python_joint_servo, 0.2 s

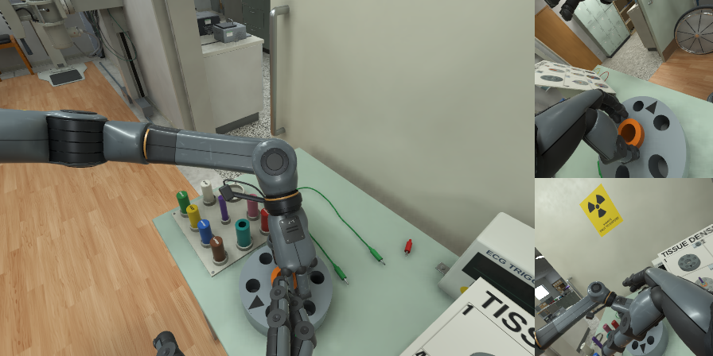R joints -5 36 4 120 -92 44 -151, 492 -121 280, 11 95 -29, 99 -9 11, 96, tips 17 -13 122, 29 106 123, 6 107 125, -18 107 121. L joints 60 25 -51 47 -84 71 104, 617 -10 78, 1 1 -100, 9 100 1, 54, tips 17 -10 124, 27 -80 125, 6 -81 125, -14 -43 57. Torso joints 716. Base. Camera 489 -230 554, 29 68 -67, 91 -41 -2
right.servo_j([-0.094, 0.624, 0.071, 2.098, -1.603, 0.770, -2.628])
right.gripper.move(0.096)
right.move_thumb(0.017, -0.013, 0.122)
right.move_index(0.029, 0.106, 0.123)
right.move_middle(0.006, 0.107, 0.125)
right.move_ring(-0.018, 0.107, 0.121)
left.servo_j([1.055, 0.429, -0.893, 0.817, -1.463, 1.236, 1.818])
left.gripper.move(0.054)
left.move_thumb(0.017, -0.010, 0.124)
left.move_index(0.027, -0.080, 0.125)
left.move_middle(0.006, -0.081, 0.125)
left.move_ring(-0.014, -0.043, 0.057)
torso.move(0.716)
base.move(0.000, 0.000, 0.000)

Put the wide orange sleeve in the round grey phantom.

right.servo_j([-0.094, 0.625, 0.069, 2.099, -1.606, 0.770, -2.626])
left.servo_j([1.060, 0.490, -0.880, 0.896, -1.451, 1.275, 1.851])
left.gripper.move(0.064)
left.move_thumb(0.017, -0.006, 0.124)
left.move_index(0.027, -0.086, 0.125)
left.move_middle(0.006, -0.086, 0.125)
left.move_ring(-0.014, -0.042, 0.062)
